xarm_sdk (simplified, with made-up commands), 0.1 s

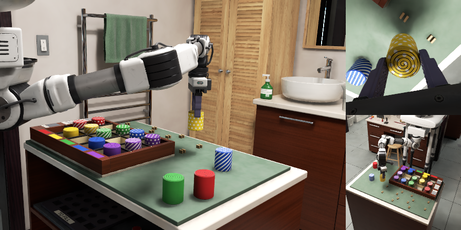R 820 -74 162, 0 0 -100, 65 76 0, 47. Base. Camera -63 -834 405, 70 69 -22, 71 -71 3
arm.set_servo_cartesian([820.5, -74.0, 161.6, -180.0, 0.3, 139.7])
arm.set_gripper_position(362)
base.move(0.0, 0.0, 0.0)

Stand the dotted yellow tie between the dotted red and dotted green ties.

arm.set_servo_cartesian([801.6, -22.5, 161.4, -180.0, -0.1, 139.7])
arm.set_gripper_position(344)
base.move(-0.1, -0.2, 0.0)
